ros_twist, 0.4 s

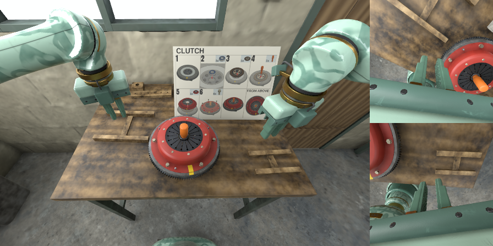R 391 -227 196, 0 1 -100, 32 -95 -1, 17. L 459 197 196, 1 -1 -100, 34 -94 1, 17. Base. Head 0 50. Camera 157 0 514, 64 0 -77, 0 -100 0

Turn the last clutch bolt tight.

right_twist: {linear: {x: 0.028, y: -0.126, z: 0.000}, angular: {x: 0.00, y: 0.00, z: 0.00}}
right_gripper: {position: 0.017}
left_twist: {linear: {x: -0.102, y: 0.165, z: 0.001}, angular: {x: -0.01, y: 0.00, z: 0.00}}
left_gripper: {position: 0.017}
cmd_vel: {linear: {x: 0.000, y: 0.000}, angular: {z: 0.000}}
head: {pan: 0.00, tilt: 0.00}
